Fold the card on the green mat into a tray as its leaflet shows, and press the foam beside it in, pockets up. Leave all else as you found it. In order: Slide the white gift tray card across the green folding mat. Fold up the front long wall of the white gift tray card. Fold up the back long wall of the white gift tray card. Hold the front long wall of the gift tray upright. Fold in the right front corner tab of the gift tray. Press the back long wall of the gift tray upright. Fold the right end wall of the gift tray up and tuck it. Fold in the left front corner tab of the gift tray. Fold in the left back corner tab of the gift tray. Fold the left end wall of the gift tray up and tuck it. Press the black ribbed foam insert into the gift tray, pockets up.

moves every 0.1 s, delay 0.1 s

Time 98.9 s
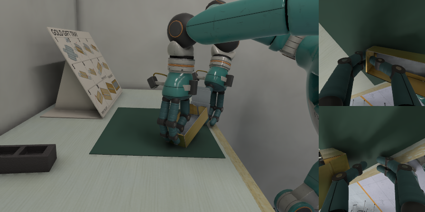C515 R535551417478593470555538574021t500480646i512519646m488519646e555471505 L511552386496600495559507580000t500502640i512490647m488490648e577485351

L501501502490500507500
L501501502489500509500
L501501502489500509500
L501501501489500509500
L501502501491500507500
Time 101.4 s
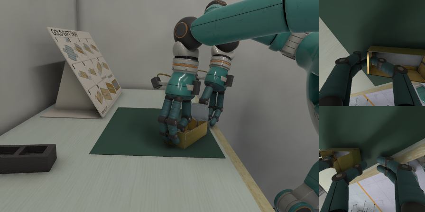C515 R535551418478593470555538574021t500480646i512519646m488519646e555471505 L511552386491599488559515580001t500505640i512486647m488487647e577483352

L499500499505500496500
hold
L500500500
hold
Lt500499500
Lt500506502i500495500m500493500
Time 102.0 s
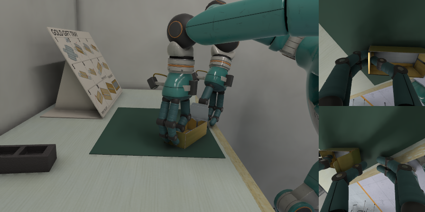C515 R535551418478593470555538574021t500480646i512519646m488519646e555471505 L511552386496600494559507580001t500505640i512486647m488487647e577485351

L500500500500500499500t500512504m500494500
L500500500499500499500t500514505i500496500m500495500
L500500500500500500500t500508503m500499499
L500500500501500502500t500504502
Li500501500
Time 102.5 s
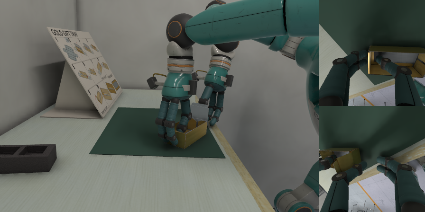C515 R535551418478593470555538574021t500480646i512519646m488519646e555471505 L511552386496600494559507580019t500518645i512482647m488482647e577485352

L500500500500500500500
L500500500
hold
hold
Lt500495500i500506499m500504500
hold
